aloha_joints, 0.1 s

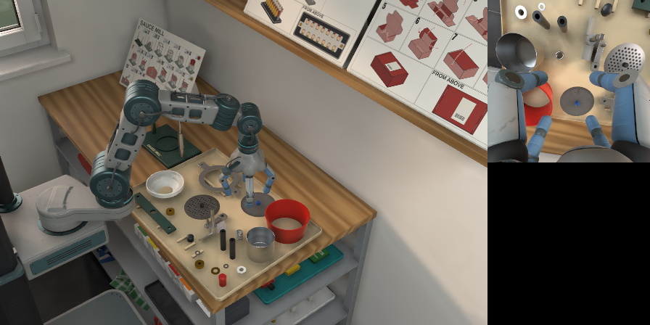R joints 35 -4 18 93 0 69 -89, 538 -294 152, 0 0 -100, 52 85 0, 95, tips 0 -58 158, 57 0 158, 0 57 158, -57 0 158. Torso joints 594. Base. Camera -220 -1282 1263, 47 62 -63, 80 -60 1
[0.608, -0.075, 0.318, 1.622, -0.007, 1.205, -1.546, 0.59, 0.000, -0.058, 0.158, 0.057, 0.000, 0.158, 0.000, 0.057, 0.158, -0.057, 0.000, 0.158, 0.594, 0.000, 0.000, 0.000]

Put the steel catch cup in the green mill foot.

[0.674, -0.036, 0.378, 1.555, -0.008, 1.212, -1.588, 0.60, 0.000, -0.058, 0.158, 0.058, 0.000, 0.158, 0.000, 0.057, 0.158, -0.057, 0.000, 0.158, 0.594, 0.000, 0.000, 0.000]
